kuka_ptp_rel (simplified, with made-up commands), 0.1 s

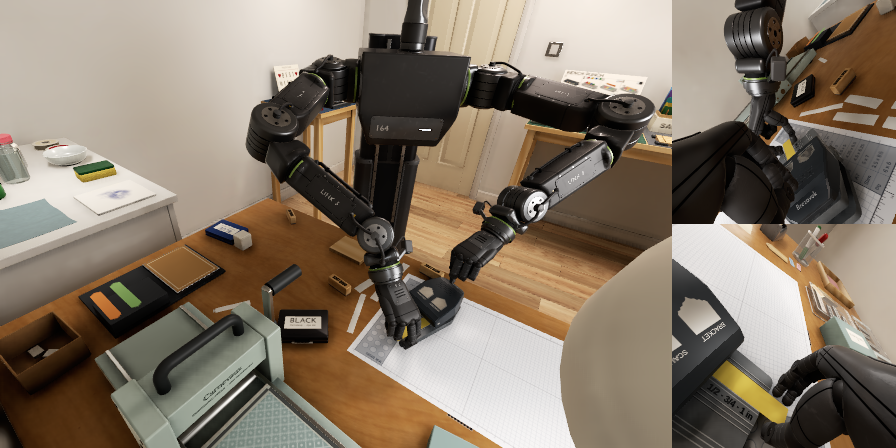R joints 79 26 -111 83 48 -35 56, 583 -54 16, 0 0 -100, 88 47 0, 24, tips 12 21 105, 20 57 105, 5 57 105, -8 34 55, -18 32 50. L joints 86 45 -116 108 59 -17 23, 491 68 79, 10 -16 -98, -50 84 -19, 0, tips 18 -37 67, 14 -40 105, 5 -37 63, -9 -34 55, -19 -32 50. Torso joints 687. Base. Camera 999 -198 520, -85 2 -53, 0 100 4

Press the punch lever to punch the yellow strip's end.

R: GRIP(24.1)
L: PTP_REL {A1 -1.17, A2 -0.04, A3 0.32, A4 -0.54, A5 -0.90, A6 0.32, A7 0.06}
